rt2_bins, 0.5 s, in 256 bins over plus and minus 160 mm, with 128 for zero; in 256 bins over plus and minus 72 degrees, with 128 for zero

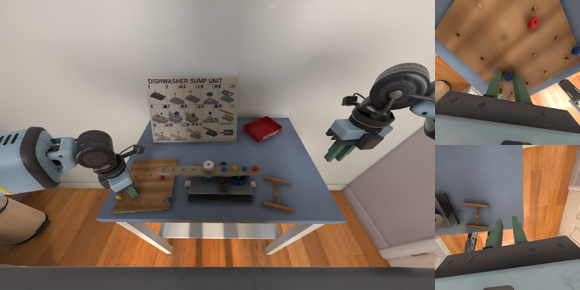R 448 -342 161, 0 0 -100, 11 -99 0, 21. L 414 295 23, 0 0 -100, -76 -65 0, 27. Base. Head 0 46. Camera 177 0 490, 69 0 -72, 0 -100 0

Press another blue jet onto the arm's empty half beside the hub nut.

0 128 128 128 128 128 128 207 129 122 143 128 128 131 236 128 128 128 128 128
